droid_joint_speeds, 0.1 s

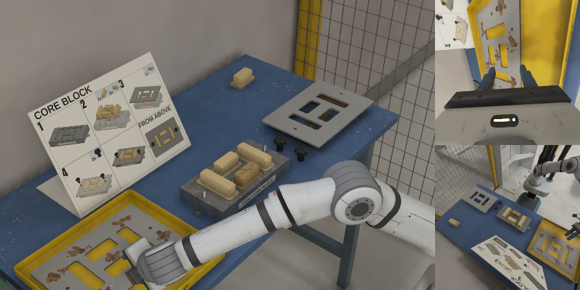R joints -49 48 66 -51 58 -8, 656 452 75, 67 -24 -71, -72 4 -69, 54. Torso joints 357. Base. Camera -79 1100 1124, 49 -64 -59, -79 -61 -1

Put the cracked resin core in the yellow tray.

[0.19, -0.43, 0.24, 0.42, 0.02, -0.13, 0.19, -0.001, 0.000, 0.000, 0.00]
